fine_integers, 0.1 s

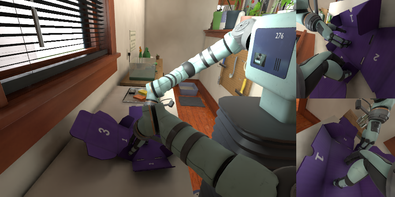R 461 -5 15, 0 1 -100, 29 96 1, 56, tips 14 4 105, 17 74 106, 4 73 105. L 514 117 42, 42 16 -89, -15 98 11, 0, tips 12 -33 103, 17 -43 105, 4 -42 105. Base. Camera 433 537 424, 6 -92 -40, -100 -8 2
46075,-515,1464,-4599,-31064,-138,5645,1372,434,10461,1744,7412,10576,429,7265,10512,51396,11651,4228,-1748,26825,1943,0,1184,-3335,10333,1705,-4314,10480,371,-4180,10454,0,0,0

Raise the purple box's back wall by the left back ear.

46100,-723,104,-4645,-31028,-66,4226,1301,1079,10457,1782,7417,10560,314,7765,10626,50299,11343,3628,-1676,25977,1815,0,1586,-6361,8578,1505,-2063,9109,448,-2892,9701,17,-1,-1
